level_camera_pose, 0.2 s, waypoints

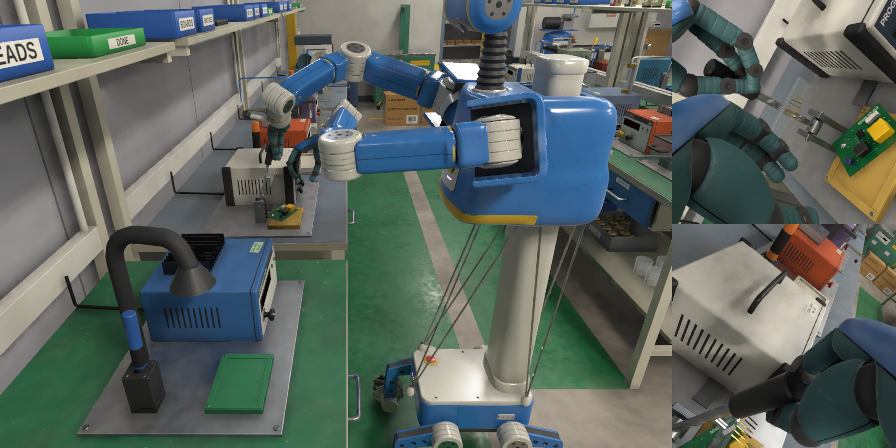R -196 439 1378, -12 99 0, 3 0 100, 0, tips 14 47 122, 22 52 125, 4 50 123. L -104 483 1321, -16 98 -14, 93 10 -35, 33, tips 15 -23 125, 21 -71 125, 4 -71 125. Base. Camera 655, -1 44 90, 100 2 0
R451610594488599500503500600000t500500500i500500500m500500500 L474621580484598486593510465033t500500500i500500500m500500500 B500500500

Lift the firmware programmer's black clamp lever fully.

R448609594486599500502500600000t504523488i497480490m500496497 L470629591480597485590512459033i500501500
